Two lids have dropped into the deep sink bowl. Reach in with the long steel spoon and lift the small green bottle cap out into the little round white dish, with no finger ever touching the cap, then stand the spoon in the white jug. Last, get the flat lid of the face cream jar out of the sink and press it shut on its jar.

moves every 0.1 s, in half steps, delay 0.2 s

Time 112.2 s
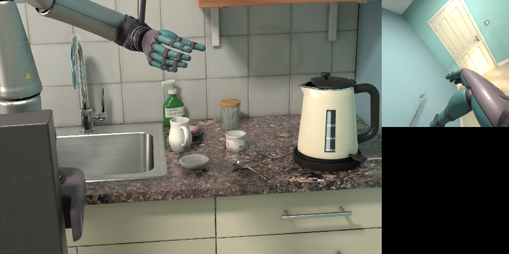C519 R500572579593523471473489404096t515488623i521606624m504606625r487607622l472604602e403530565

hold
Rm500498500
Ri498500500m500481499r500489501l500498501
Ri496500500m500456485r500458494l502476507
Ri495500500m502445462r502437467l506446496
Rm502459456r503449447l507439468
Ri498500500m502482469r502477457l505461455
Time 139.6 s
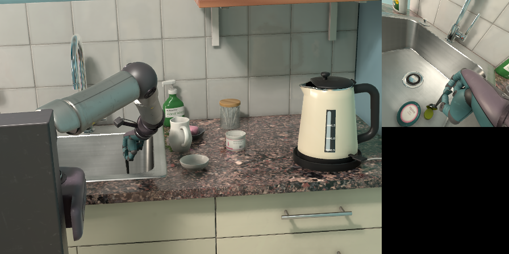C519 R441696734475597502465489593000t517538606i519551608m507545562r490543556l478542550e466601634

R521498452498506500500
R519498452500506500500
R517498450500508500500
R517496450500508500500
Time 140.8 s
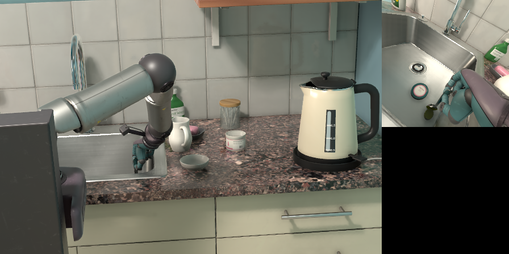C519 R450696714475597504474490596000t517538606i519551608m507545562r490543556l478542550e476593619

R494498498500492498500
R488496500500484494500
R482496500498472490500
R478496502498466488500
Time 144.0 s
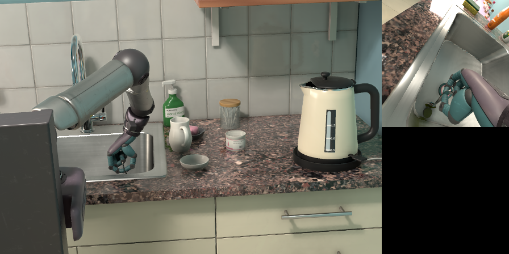C519 R443697707521597493403522507000t518537606i520551608m507545562r490543556l478542550e459594637

hold
hold
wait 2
R496498494504500498500
R496498492506502498500
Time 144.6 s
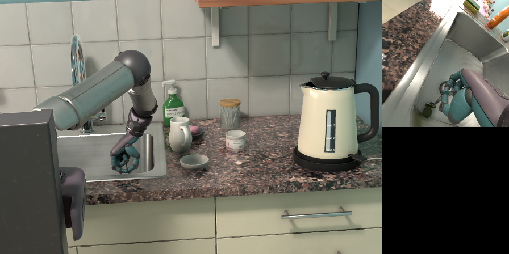C519 R444697707521597493403522507000t518537606i520551608m507545562r490543556l478542550e459594637

R498498490508502498500
R504496490
R514494494504502500500
R520492498
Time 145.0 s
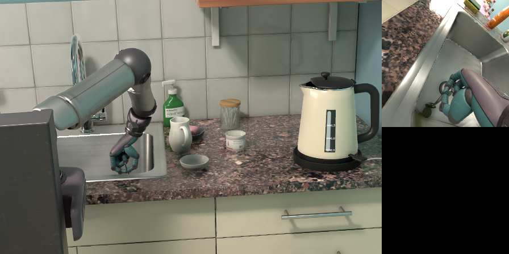C519 R444697706522597496403522509000t518537606i520551608m507545562r490543556l478542550e461592635

R524492500
R522490500
R518484498
R512480498
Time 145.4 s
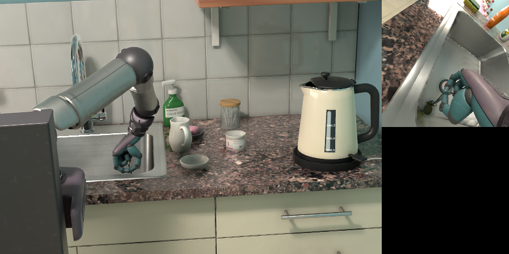C519 R447696706522598497403522510000t518537606i520551608m507545562r490543556l478542550e462592634

R510474498
R508474498
R506472498500500498500
R504474498
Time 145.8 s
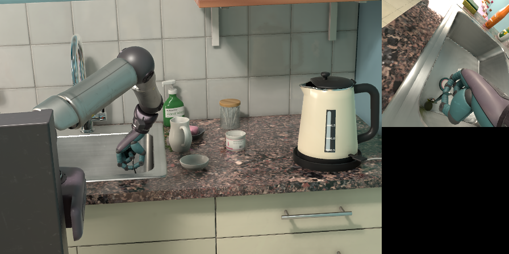C519 R449693706522598497403522510000t518537606i520551608m507545562r490543556l478542550e462590633

R500474498
R494474498
R486478502
R480482504
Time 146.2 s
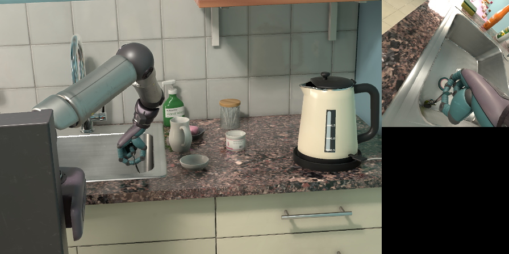C519 R450689706522597497403523510000t518537606i520551608m507545562r490543556l478542550e462588632

R476486508
R478488508
R484490504
hold
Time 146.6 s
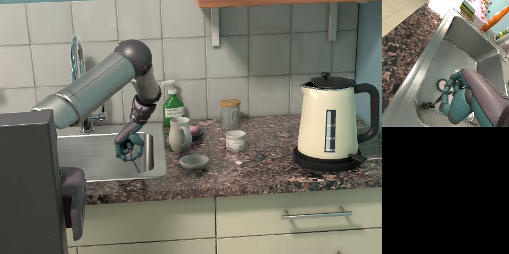C519 R447686708522597497403523510000t518537606i520551608m507545562r490543556l478542550e460586633

hold
hold
R498498498
hold
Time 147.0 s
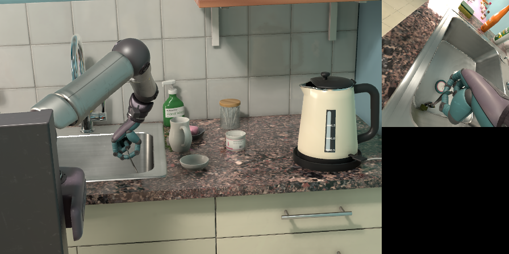C519 R446685708522597497403523510000t518537606i520551608m507545562r490543556l478542550e460586633

R494500500502504498500t503510495
R488502502502510496500
R480506508506518492500
R472508511508526486500
R466512515510532482500
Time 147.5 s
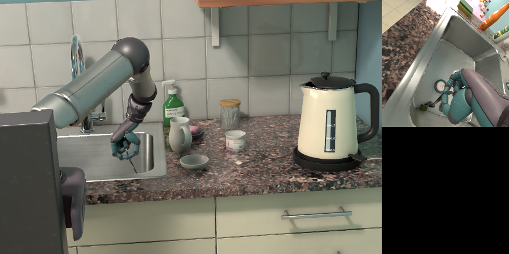C519 R444686709524597497404524515000t518537606i520551608m507545562r490543556l478542550e459585633

R464514519510536480500
R462516523510536480500
R463518525510536480500
R465518527512536480500
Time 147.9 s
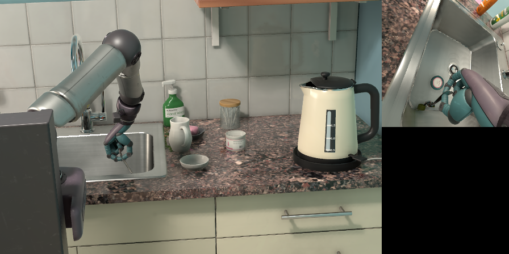C519 R439688712534594496412533534000t518537606i520551608m507545562r490543556l478542550e452579636

R465520527512538480500
R467520527512536480500
R471522527510536480500
R475526528510534482500
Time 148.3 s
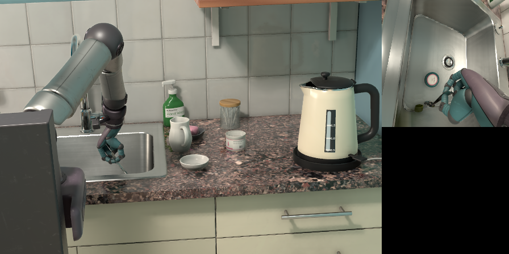C519 R434692717543590494426540554000t518537606i520551608m507545562r490543556l478542550e439576641

R479530526510534482500
R483532526510534482500
R485532526510534482500
R485532528510534482500
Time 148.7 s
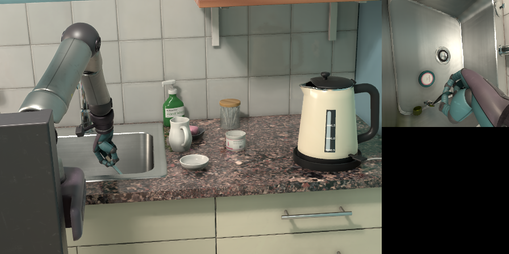C519 R431697722551585489443543570000t518537606i520551608m507545562r490543556l478542550e422578647

R487532528510534482500
R489532530510532480500
R491532530510532480500
R493528526510528484500
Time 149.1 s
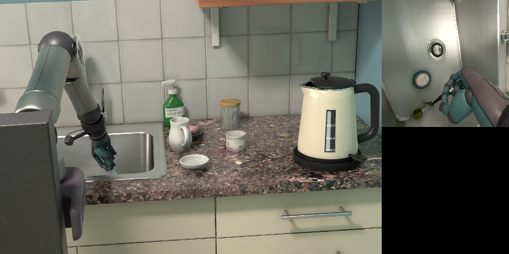C519 R429703726556581482463544582000t518537606i520551608m507545562r490543556l478542550e405585652

R496522520508522486500
R498514514506516492500
hold
hold
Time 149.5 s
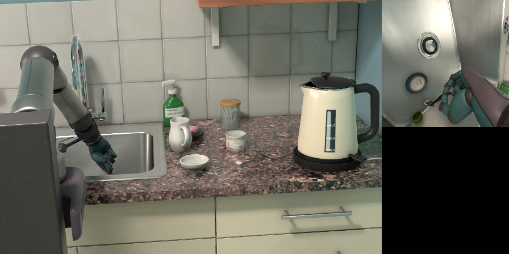C519 R428707730560577478479542588000t518537606i520550608m507545562r490543556l478542550e394594654

R502500498500500498500
hold
hold
hold
